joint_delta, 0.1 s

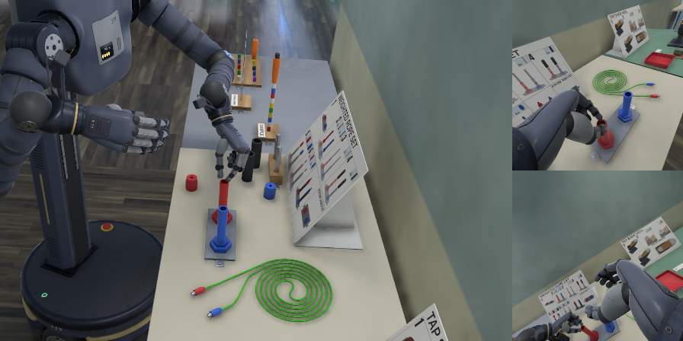R joints 10 49 40 113 -84 81 -131, 456 -378 452, 25 89 -39, 97 -25 5, 49, tips 15 15 124, 21 79 126, 4 79 125, -12 80 122, -27 82 110. L joints 51 16 -69 101 27 -67 79, 518 -103 158, -5 -45 -89, -99 12 0, 2, tips 15 -34 124, 16 -58 126, 6 -43 74, -10 -41 66, -21 -39 60. Torso joints 723. Base. Camera 930 -1209 1024, -23 78 -58, 93 34 9

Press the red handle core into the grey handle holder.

R500500500500500500500501t500500500i500500500m500500500r500500500 L500500500500500500500498t500498500i499500500m500499500r500500499l500499500 B500500500
